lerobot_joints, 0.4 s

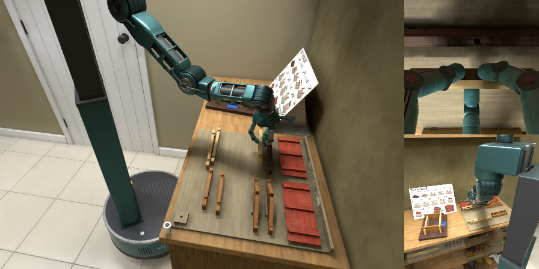R joints 53 43 55 39 -89 104, 458 -386 75, 0 0 -100, -90 -44 0, 17, tips 0 -18 152, 15 9 152, -14 8 151. Torso joints 697. Base. Camera -66 -976 704, 32 72 -62, 91 -41 0
{"j1.pos": 52.9, "j2.pos": 42.7, "j3.pos": 55.2, "j4.pos": 38.9, "j5.pos": -88.9, "j6.pos": 103.7, "grip.pos": 12, "thumb_x.pos": 0.0, "thumb_y.pos": -17.6, "thumb_z.pos": 152.0, "index_x.pos": 14.8, "index_y.pos": 8.6, "index_z.pos": 152.0, "middle_x.pos": -13.7, "middle_y.pos": 7.9, "middle_z.pos": 151.1, "t1.pos": 696.6, "forward.pos": 0.0, "left.pos": 0.0, "turn_left.pos": 0.0}

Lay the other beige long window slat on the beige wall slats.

{"j1.pos": 51.7, "j2.pos": 43.3, "j3.pos": 57.3, "j4.pos": 39.5, "j5.pos": -91.5, "j6.pos": 105.1, "grip.pos": 1, "thumb_x.pos": 0.0, "thumb_y.pos": -15.0, "thumb_z.pos": 150.8, "index_x.pos": 10.9, "index_y.pos": 6.5, "index_z.pos": 150.1, "middle_x.pos": -6.6, "middle_y.pos": 3.4, "middle_z.pos": 147.5, "t1.pos": 696.6, "forward.pos": -0.1, "left.pos": 0.0, "turn_left.pos": 0.0}
